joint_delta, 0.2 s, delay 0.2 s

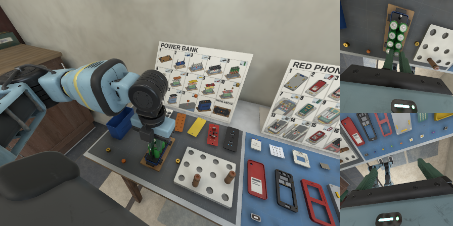R joints 137 70 -80 127 -69 107 -119, 371 -313 229, 0 0 -100, 0 -100 0, 110. L joints 114 50 -82 128 89 -96 81, 403 198 90, 0 1 -100, 7 -100 -1, 17. Torso joints 362. Base. Head 28 43. Camera 203 39 466, 64 34 -68, 47 -88 0

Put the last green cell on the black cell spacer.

L499500500500499501500514 B500500500
